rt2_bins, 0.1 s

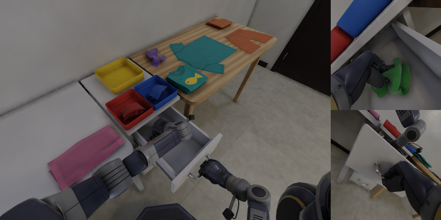R 300 -197 642, 30 23 -93, 74 56 38, 0, tips 16 47 122, 20 55 125, 5 47 124, -12 55 121, -28 64 109. L 540 -34 638, 10 7 -99, -79 -60 -12, 10, tips 4 -22 123, 21 -46 124, 6 -49 126, -13 -50 122, -28 -49 109. Base. Head -6 52. Camera 107 -9 1370, 62 -6 -78, -10 -100 0

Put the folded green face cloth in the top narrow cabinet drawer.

0 128 128 128 128 128 128 254 128 128 128 128 128 128 128 129 128 128 128 128 128 128 128 128 128 125 128 131 128 254 128 128 128 128 128 128 128 128 128 128 128 128 128 128 128 128 128 128 128 128
